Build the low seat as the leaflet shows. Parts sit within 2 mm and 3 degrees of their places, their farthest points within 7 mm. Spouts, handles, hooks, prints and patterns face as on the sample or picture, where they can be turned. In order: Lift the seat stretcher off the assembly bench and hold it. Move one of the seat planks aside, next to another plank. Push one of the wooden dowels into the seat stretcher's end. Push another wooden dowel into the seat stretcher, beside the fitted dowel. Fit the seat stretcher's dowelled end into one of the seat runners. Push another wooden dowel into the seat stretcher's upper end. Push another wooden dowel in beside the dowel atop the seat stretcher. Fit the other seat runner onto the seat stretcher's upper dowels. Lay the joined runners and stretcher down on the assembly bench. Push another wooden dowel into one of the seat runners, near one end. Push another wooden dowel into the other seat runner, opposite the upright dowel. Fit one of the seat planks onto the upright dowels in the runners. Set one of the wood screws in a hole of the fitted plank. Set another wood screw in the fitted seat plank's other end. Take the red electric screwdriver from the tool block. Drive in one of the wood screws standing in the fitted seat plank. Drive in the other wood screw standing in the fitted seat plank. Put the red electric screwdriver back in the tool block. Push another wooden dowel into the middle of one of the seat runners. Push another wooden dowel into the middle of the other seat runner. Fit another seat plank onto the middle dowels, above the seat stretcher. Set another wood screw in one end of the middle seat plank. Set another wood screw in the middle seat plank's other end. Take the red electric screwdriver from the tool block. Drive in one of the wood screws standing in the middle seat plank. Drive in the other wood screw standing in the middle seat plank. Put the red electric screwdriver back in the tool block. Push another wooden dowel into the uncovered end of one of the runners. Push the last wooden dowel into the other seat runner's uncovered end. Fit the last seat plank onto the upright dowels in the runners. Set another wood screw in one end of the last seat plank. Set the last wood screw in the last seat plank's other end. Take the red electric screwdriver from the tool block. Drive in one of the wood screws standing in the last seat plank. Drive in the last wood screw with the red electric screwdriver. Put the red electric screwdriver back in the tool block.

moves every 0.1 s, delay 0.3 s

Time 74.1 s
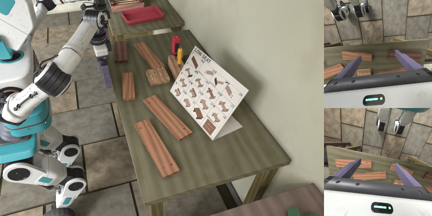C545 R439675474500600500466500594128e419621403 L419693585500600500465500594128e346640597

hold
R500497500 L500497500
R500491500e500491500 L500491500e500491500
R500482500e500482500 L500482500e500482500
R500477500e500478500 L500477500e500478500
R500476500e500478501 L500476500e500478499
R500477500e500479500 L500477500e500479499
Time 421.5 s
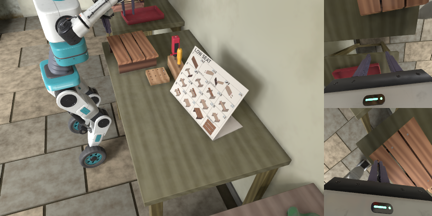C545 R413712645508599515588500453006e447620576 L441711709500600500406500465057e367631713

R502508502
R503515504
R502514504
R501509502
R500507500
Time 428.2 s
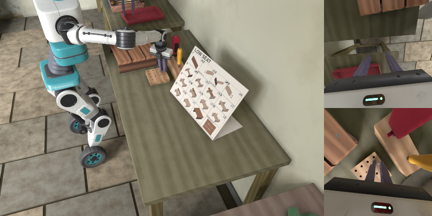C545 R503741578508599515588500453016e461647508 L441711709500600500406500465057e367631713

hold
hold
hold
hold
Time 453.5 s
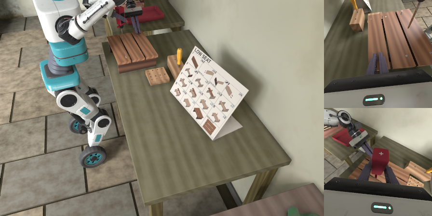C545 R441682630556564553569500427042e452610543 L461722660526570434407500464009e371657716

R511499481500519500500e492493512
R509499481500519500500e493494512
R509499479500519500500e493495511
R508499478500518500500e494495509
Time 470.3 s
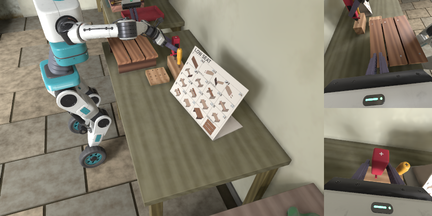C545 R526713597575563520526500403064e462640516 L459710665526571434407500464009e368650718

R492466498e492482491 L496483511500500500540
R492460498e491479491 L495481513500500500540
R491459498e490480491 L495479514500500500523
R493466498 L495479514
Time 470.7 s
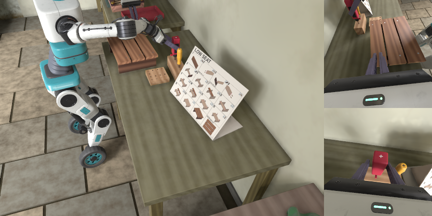C545 R525710597575563520526500403064e461637514 L458708667526571434407500464010e366649718

R495477498 L494480513
R498487499 L496483511
R499495500 L497488508
L498493505
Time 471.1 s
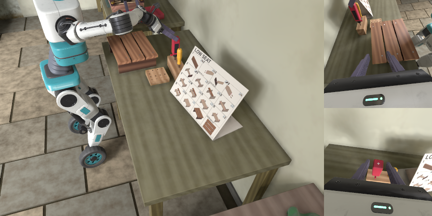C545 R521691596575563520526500403064e457629510 L456698673526571434407500464064e363646719

hold
hold
hold
hold
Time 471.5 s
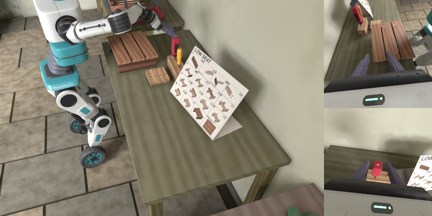C545 R520688595575563520526500403064e456628510 L454692677526571434407500464064e362644719

hold
hold
hold
hold
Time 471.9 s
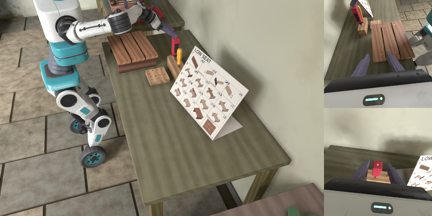C545 R520688595575563520526500403064e456628510 L454692677526571434407500464064e362644719

hold
hold
hold
hold
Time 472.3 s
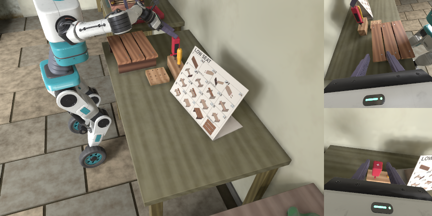C545 R520688595575563520526500403064e456628510 L454692677526571434407500464064e362644719

done
